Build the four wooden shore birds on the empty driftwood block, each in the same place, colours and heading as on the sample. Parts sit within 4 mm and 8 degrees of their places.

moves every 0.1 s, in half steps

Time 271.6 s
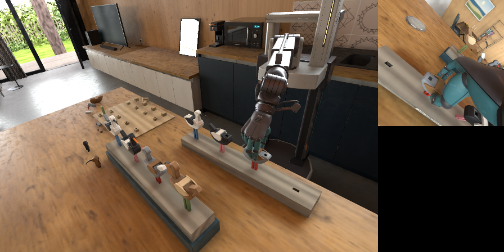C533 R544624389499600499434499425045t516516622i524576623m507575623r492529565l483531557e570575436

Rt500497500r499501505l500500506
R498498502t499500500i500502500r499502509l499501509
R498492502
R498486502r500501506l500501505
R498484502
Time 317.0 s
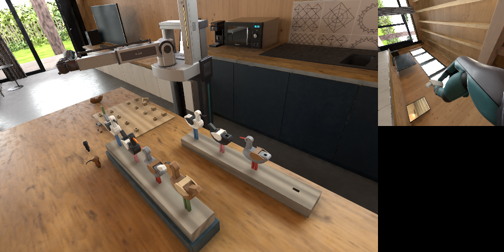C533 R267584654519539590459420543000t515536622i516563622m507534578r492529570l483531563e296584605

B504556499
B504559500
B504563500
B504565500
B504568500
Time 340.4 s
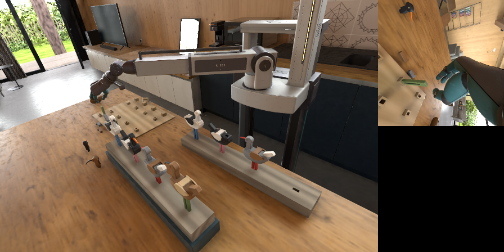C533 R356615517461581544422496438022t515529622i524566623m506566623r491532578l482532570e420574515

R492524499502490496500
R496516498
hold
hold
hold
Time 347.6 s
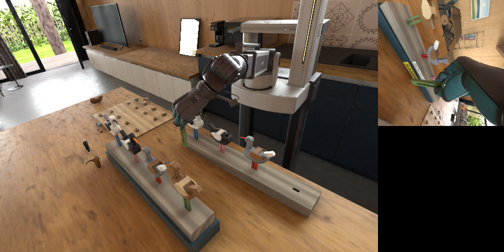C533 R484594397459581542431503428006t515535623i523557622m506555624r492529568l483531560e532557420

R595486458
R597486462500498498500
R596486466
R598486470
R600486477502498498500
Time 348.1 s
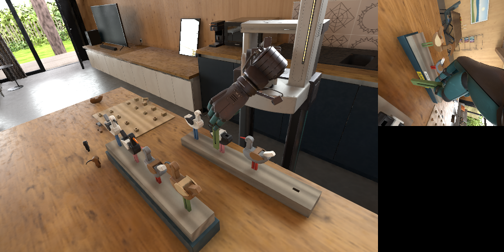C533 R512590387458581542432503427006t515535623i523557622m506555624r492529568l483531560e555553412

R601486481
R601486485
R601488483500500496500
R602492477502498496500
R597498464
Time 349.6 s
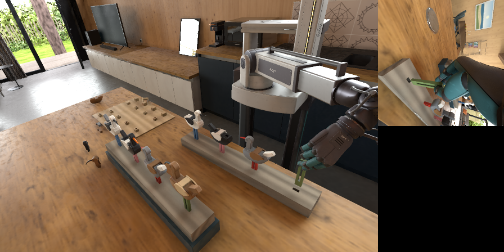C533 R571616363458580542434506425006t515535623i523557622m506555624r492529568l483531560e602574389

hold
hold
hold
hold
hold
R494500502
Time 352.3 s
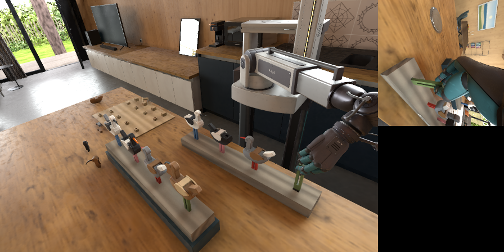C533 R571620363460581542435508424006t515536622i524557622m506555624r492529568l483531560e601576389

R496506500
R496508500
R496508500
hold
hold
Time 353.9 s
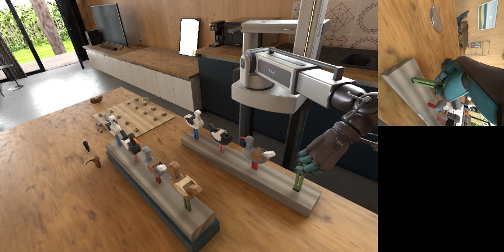C533 R571620363460581542435508424006t515535622i524558622m506555624r492529568l483531560e601576389

R496504502498496504500
hold
hold
hold
R496500498502498500500
R496502498506496498500
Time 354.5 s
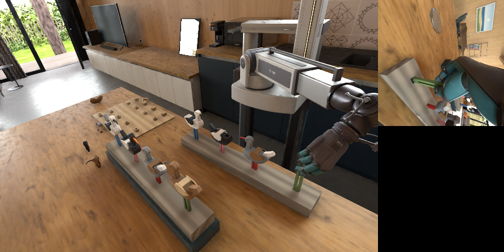C533 R570621363457581541437506423006t516535622i524558621m506554623r492529568l483531560e601577390

R496502500506498498500
R496500500506498498500
hold
hold
R498500500
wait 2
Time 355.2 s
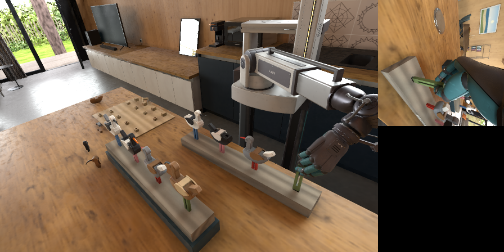C533 R570621363457579544438510422006t516535622i524558621m506554623r492529568l483531560e601577389

hold
R496500500500500498500
hold
R496504500
R498508500
R498508500
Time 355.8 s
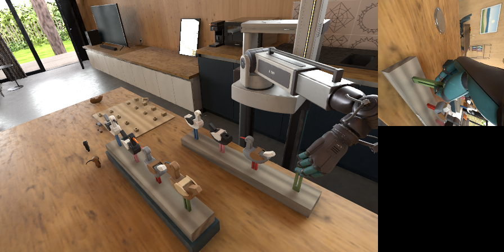C533 R570622363458579544438511422006t516535622i524558621m506554623r492529568l483531560e601578389

R496506500
R496504500
hold
hold
R496504500
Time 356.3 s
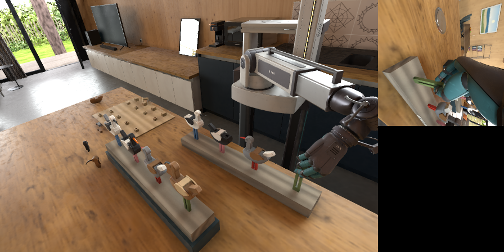C533 R570623363458579544439511422006t516535622i524558621m506554623r492529568l483531560e601578389

R496508500
R498508500
R498508500
R498510500
R496510500
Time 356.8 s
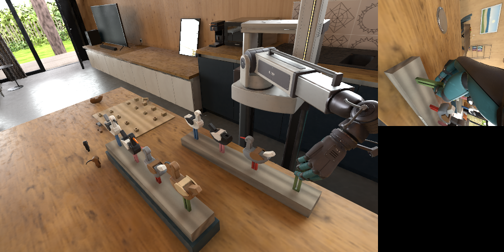C533 R570626363458579544439511422006t516535622i524558621m506554623r492529568l483531560e601580389

R496508500
R496506500
R498504500
hold
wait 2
Rt500504499i500499500m500498499r500500499l500500501
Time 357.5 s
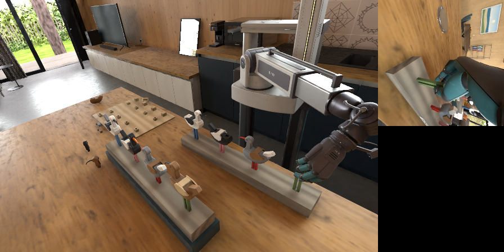C533 R570627363458579544439511422006t515535622i524558621m506554623r492529568l483531560e601582389

Rt500501500i500501500m500501500r500500499l500500499
Rt500499500r500500499l501500500
Ri500501500m500501500r499500500l501500500
Rt500499500i500501500r500500501
Rt500499500i500502500m500501500r500500501
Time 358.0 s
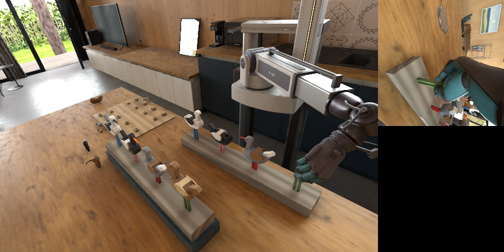C533 R570627363458579544439511422009t515534623i524559622m507556624r492529569l483531560e601582389

Rt500495500i500505501m500505500l500500501
Rt500492499i500511501m500511499r500501503l500500502
Rt500490499i500515501m500515499r500501506l500499505
Rt500490500i500516501m500514500r500501507l500501508
Rt500492500i500512500m500510500r500501505l500502507
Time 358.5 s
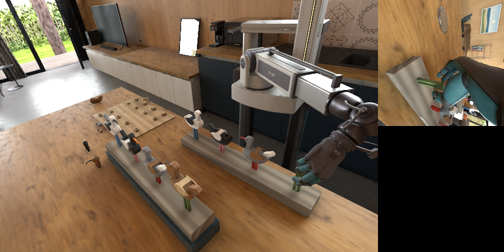C533 R570627363458579544439511422038t515522622i524577623m507573623r492530575l483531566e601582389

Rr499501503l499502506
Ri499501500l500501502
Rl500501502
R496496500i500498500
R496486500i500497500
R498476500i500497500
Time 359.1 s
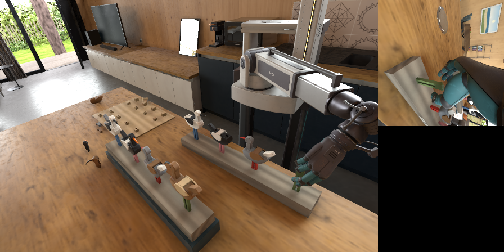C533 R570626363458579544439511422044t515519622i524579623m507576623r491531578l482532570e600581389

R498470500
R486462507500498498500
R467452520498492498500i500499500
R446450534496484496500
R427454547494478496500
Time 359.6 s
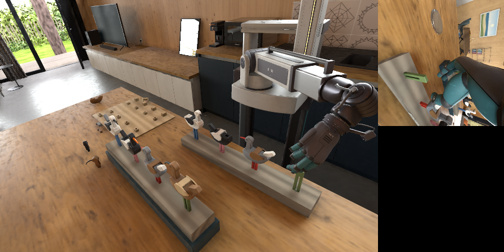C533 R564614367457581540444511418043t515519622i524577623m507576623r491531578l482532570e594571396

R411464538494474494500
R401480515494470494500
R394494495492470493500
R393506485492472493500
R389512485494474494500
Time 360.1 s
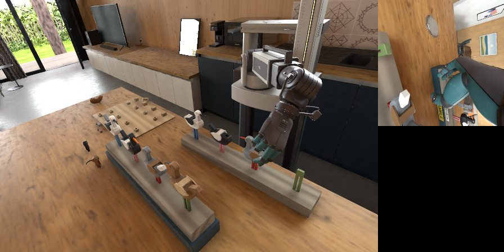C533 R538610370454586523468508405043t515519622i524576623m507576623r491531578l482532570e568566410

R388514493496476494500
R390514503496476494500
R391516515494478494500
R394516527494478494500
R393514537496478494500
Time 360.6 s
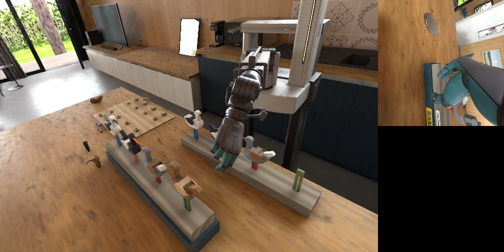C533 R511614370456589511489506401043t515519622i524576623m507576623r491531578l482532570e538569418

R399514543498480494500
R402516554498482494500
R408514564498480494500
R415514573498480494500
R423514577498480494500
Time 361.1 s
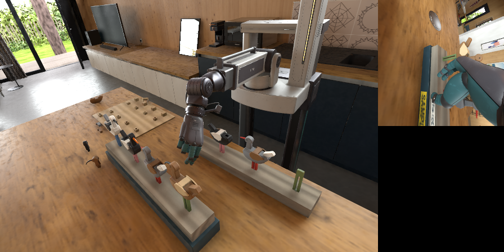C533 R483618387461592499510504401043t515519622i524576623m507576623r491531578l482532570e511572434

R428514583500480494500
R438516590501480492500
R446522595501478492500
R456528595503476492500
R465536598503476492500
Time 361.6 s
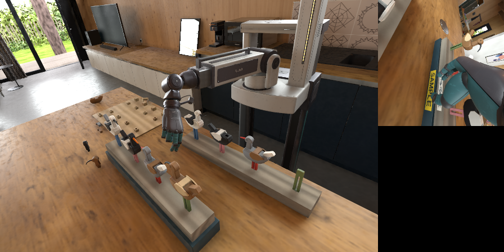C533 R468622409468594492529501404043t515519622i524576623m507576623r491531578l482532570e491576455

R474540594503478492500
R480542591505478492500
R477538577505478492500
R468532554505480492500
R472524532504488494500
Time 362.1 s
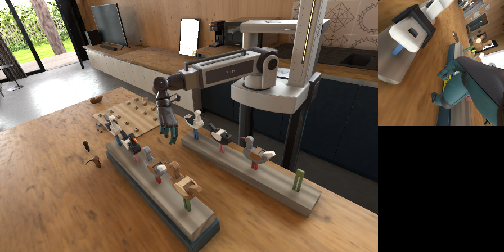C533 R461633434477596486551499414043t515519622i524576623m507576623r491531578l482532570e478584473

R485512513
hold
R500500498502500500500
hold
hold
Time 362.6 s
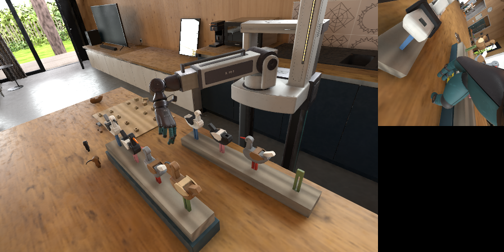C533 R459635435479597487552500415043t515519622i524576623m507576623r491531578l482532570e475585473

hold
R500500498
hold
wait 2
B500499500
B500495500
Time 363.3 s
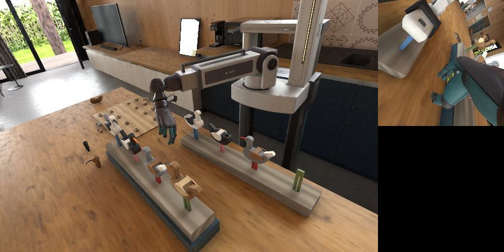C533 R459635435478597487552500415043t515519622i524576623m507576623r491531578l482532570e475585473

R498502500 B499491500
B498487500
B498483500
B498478500
B498473500
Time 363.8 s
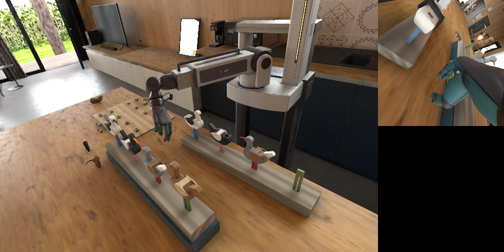C533 R453635442478597487552500415043t515519622i524576623m507576623r491531578l482532570e470585479

B497469500
B496465500
B496461500
B496458500
B496454501
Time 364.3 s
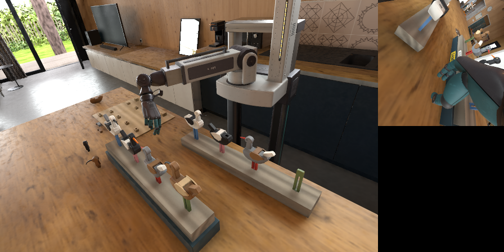C533 R439635458478597487552500415043t515519622i524576623m507576623r491531578l482532570e456585494

B496450501
B495448500
B494445500
B494442500
B494441500
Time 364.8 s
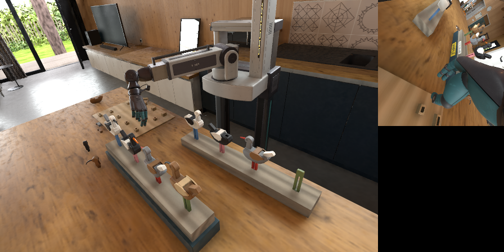C533 R420635478478597487552500415043t515519622i524576623m507576623r491531578l482532570e436585516

B494438500
B494436500
B494434500
B494433501
B493433501
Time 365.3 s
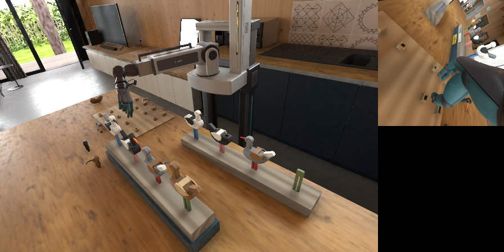C533 R396635504479597487552500415043t515519622i524576623m507576623r491531578l482532570e412585542

B493432500
B493432500
B494433500
B494433500
B493433500
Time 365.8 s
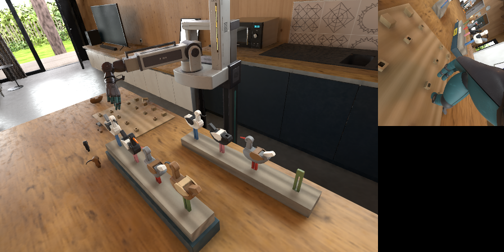C533 R368635534479597487553500415043t515519622i524576623m507576623r491531578l482532570e386585569

B493435501
B494436501
B494437500
B494440500
B494442500
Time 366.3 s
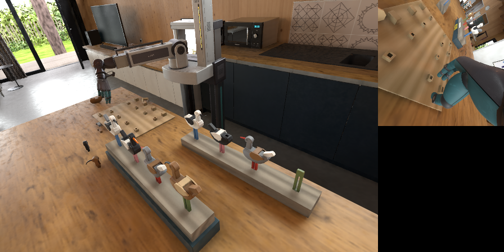C533 R344635559479597486553500415043t515519622i524576623m507576623r491531578l482532570e362585595

B495444500
B495447500
B495451500
B495453500
B496456500
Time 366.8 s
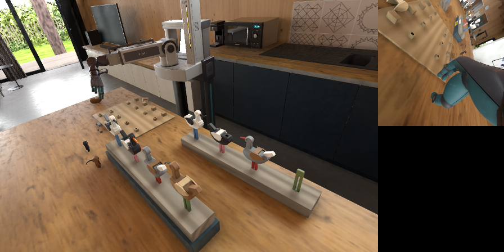C533 R325635580479597486553500415043t515519622i524576623m507576623r491531578l482532570e343585616

B496460501
B497464501
B497468500
B497473500
B498477500
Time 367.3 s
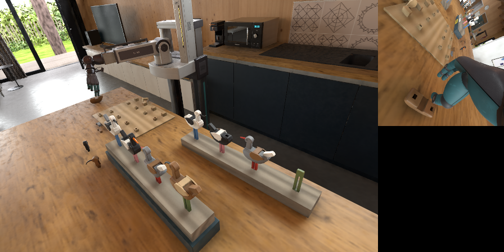C533 R313635593479597486553500415043t515519622i524576623m507576623r491531578l482532570e330585630

B498481500
B498486500
B499490500
hold
hold
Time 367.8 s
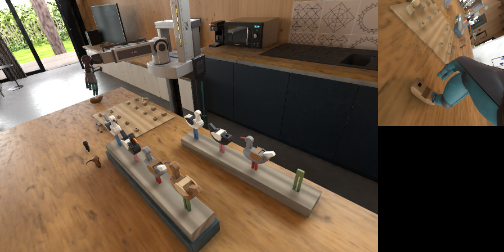C533 R309635597479597486553500415043t515519622i524576623m507576623r491531578l482532570e325585635

hold
hold
hold
R487502509
R479504519
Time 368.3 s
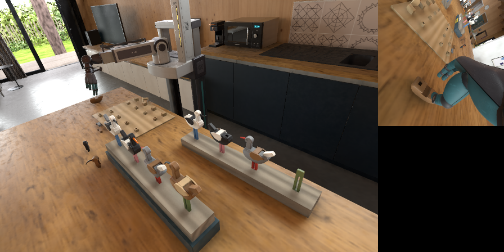C533 R308635598479597486553500415043t515519622i524576623m507576623r491531578l482532570e324585635

R483512515
R492518505
R496514500
hold
hold
hold
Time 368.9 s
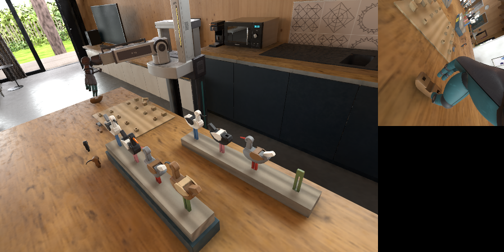C533 R306638600479597486553500415043t515519622i524576623m507576623r491531578l482532570e322587637

R500520500
R500538500
R500538500498502500500
R500528500
R498522498500500500500
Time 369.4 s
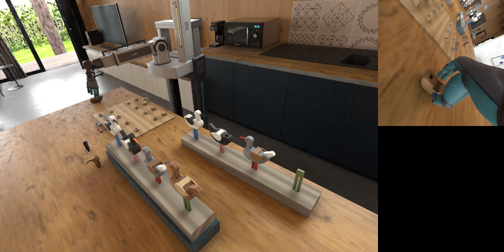C533 R306645600479597486552499415043t515519622i524576623m507576623r491531578l482532570e323593637

R498520498
R498512500
hold
hold
hold
Rt500503500i500496500m500496500
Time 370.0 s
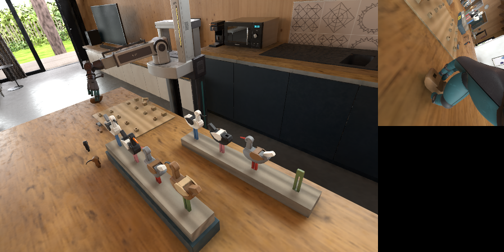C533 R306648600479597486552499415043t515519622i524576623m507576623r491531578l482532570e322596637

Rt500505500i500494500m500495500
Ri500494500m500495500
Rt500504500i500494500m500495500
Rt500504500i500494500m500495500
Rt500504500i500494500m500495500
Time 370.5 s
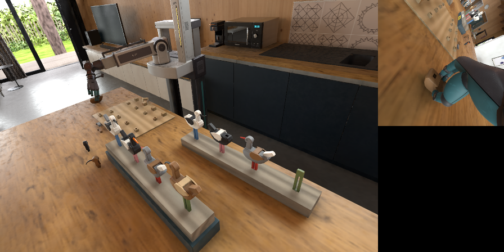C533 R306648600479597486552499415029t515524622i524568623m507569623r491531578l482532570e322596637

Rt500504500m500495500
Rt500503499m500499499
Rt501508498i499495499m500497499r500500498l501500499
Rt501513497i499493499m499495498r501499496l501499496
Rt501514496l502499496
Rt501514496i499491498m499493498r500499496l502499496
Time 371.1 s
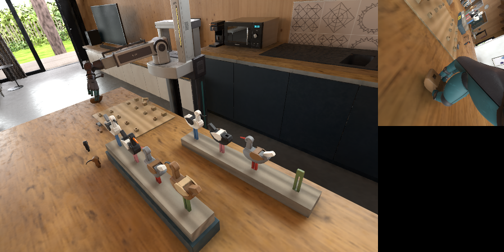C533 R306648600479597486552499415026t515525622i524566623m506567623r492531575l483531566e322596637

Rr500499496l501500496
Rr500499496l501499496
Rm500494498r500499496l501499496
R500496498r500499496l501500496
R500486498
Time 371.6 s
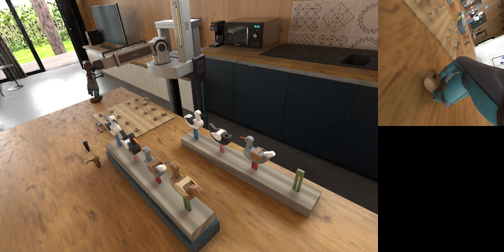C533 R306647600479597486552499415026t515525622i524565623m506566623r492529570l484530560e322595637

R500472500t502513497i499493499m500495498r500499496l500500498
R498460500
R498450500r500500496l500500499
R498448498
R500460498r500500497
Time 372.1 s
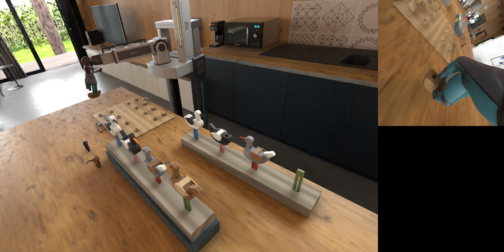C533 R306636600478597486552499415026t515525622i524565623m506566623r492528566l484531557e323586637

Rr500500497
hold
hold
R498500500 B500501500
B501506500
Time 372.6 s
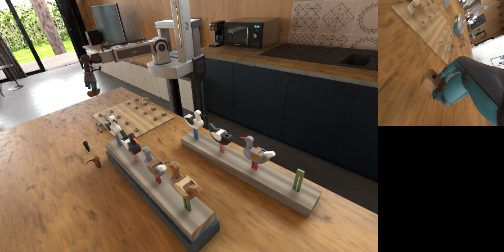C533 R306634600479597486552499415026t515525622i524565623m506566623r492528565l483531557e323584637

B501512500
B502519500
B503525500
B503531500
B504537500
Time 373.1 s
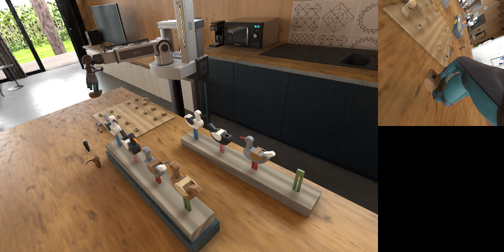C533 R314634591479597486552499415026t515525622i524565623m506566623r492528565l483531557e331584629

B504543500
B505548500
B506553500
B506558500
B506560500
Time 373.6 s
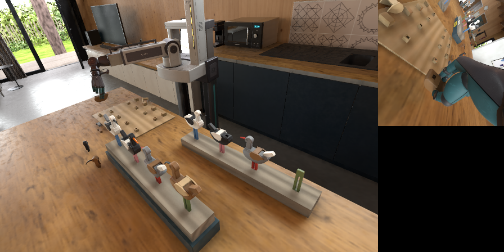C533 R333634571479597486552499415026t515525622i524565623m506566623r492528565l483531557e349584608

B506564500
B507567500
B507569500
R498500498 B507571500
B508571500
